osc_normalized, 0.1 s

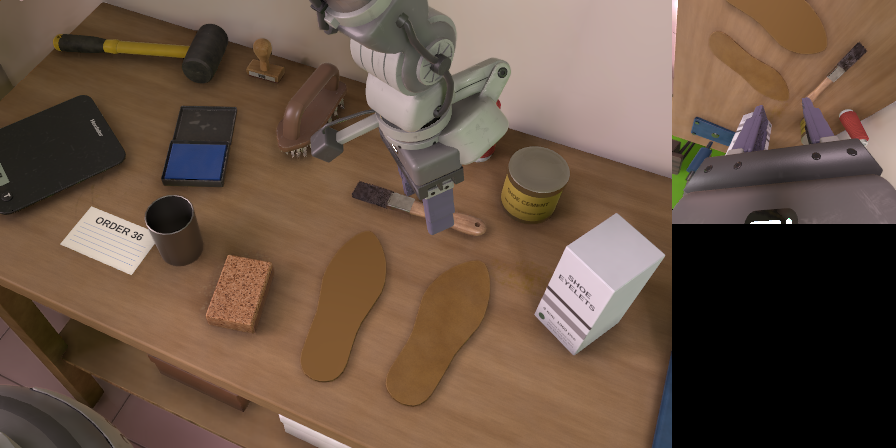R 551 -77 899, 11 -14 -98, 49 87 -7, 50. Camera 148 -292 1500, 43 37 -82, 63 -77 -2

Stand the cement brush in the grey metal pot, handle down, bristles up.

[0.052, 0.075, -0.043, -0.023, -0.032, -0.109, -0.06]
